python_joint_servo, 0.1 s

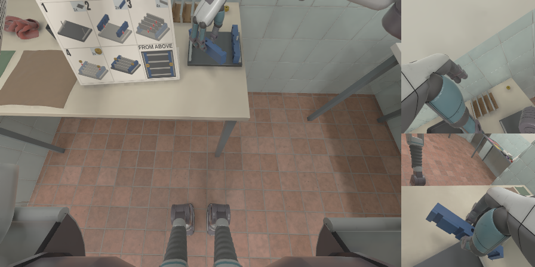R joints 110 30 -93 81 125 -78 -85, 715 -25 123, 0 2 -100, -63 78 1, 19, tips 22 38 153, 29 77 154, 6 78 155. L joints 122 10 -46 67 45 -108 38, 865 0 587, 0 0 -100, -100 0 0, 119, tips 22 14 152, 30 -130 154, 6 -130 154. Torso joints 462. Base. Head 0 69. Camera 183 0 554, 36 0 -93, 0 -100 0
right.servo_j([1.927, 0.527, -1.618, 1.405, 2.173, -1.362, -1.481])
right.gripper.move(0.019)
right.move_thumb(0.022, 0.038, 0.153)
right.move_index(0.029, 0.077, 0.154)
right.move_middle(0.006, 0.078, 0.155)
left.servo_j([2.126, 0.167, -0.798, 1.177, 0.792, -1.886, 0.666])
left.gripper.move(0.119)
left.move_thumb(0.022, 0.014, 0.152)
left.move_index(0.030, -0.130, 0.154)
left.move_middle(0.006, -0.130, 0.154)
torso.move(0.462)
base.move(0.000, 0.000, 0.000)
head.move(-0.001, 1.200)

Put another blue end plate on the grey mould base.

right.servo_j([1.933, 0.528, -1.614, 1.396, 2.170, -1.310, -1.423])
right.gripper.move(0.004)
right.move_thumb(0.024, 0.061, 0.145)
right.move_index(0.029, 0.061, 0.148)
right.move_middle(0.006, 0.069, 0.151)
left.servo_j([2.127, 0.168, -0.797, 1.182, 0.793, -1.889, 0.668])
